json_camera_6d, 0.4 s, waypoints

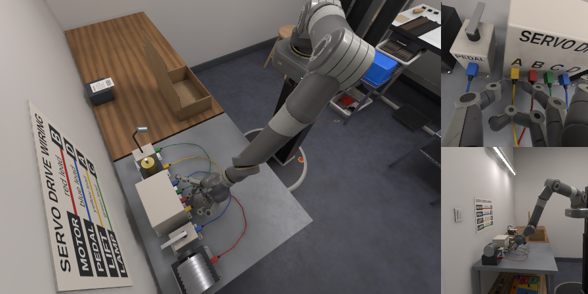R -99 227 827, -67 60 43, -51 -80 32, 28, tips 0 -27 176, 30 125 157, 0 24 178, -30 -25 119. Camera 1669, 1 -54 -84
{"arm": {"position": [-0.099, 0.227, 0.827], "rotation": [-0.541, 0.005, -0.841, -0.511, -0.797, 0.324], "gripper": 0.028, "thumb": [0.000, -0.027, 0.176], "index": [0.030, 0.125, 0.157], "middle": [0.000, 0.024, 0.178], "ring": [-0.030, -0.025, 0.119]}}

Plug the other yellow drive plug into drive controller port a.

{"arm": {"position": [-0.035, 0.154, 0.783], "rotation": [-0.541, 0.005, -0.841, -0.511, -0.796, 0.324], "gripper": 0.028, "thumb": [0.000, -0.027, 0.176], "index": [0.030, 0.128, 0.154], "middle": [0.000, 0.025, 0.178], "ring": [-0.030, -0.025, 0.119]}}
